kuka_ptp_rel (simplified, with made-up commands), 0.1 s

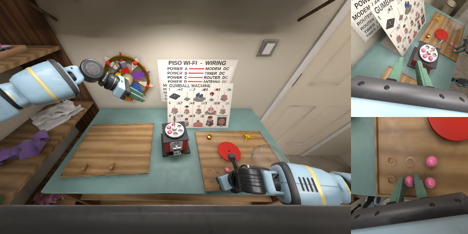R joints 65 59 -99 131 29 -66 70, 315 -220 24, 32 10 -94, 27 -96 -1, 23. L joints 104 45 -92 82 120 -53 -43, 589 165 305, 24 -67 -70, -94 -34 0, 30. Torso joints 499. Base. Head 0 44. Camera 120 0 628, 72 0 -70, 0 -100 0

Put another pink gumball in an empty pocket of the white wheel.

R: PTP_REL {A1 0.67, A2 0.33, A3 0.54, A4 1.08, A5 1.03, A6 -0.93, A7 -0.21}
R: GRIP(17.6)
L: PTP_REL {A1 0.00, A2 0.05, A3 0.00, A4 0.06, A5 0.00, A6 0.01, A7 0.01}
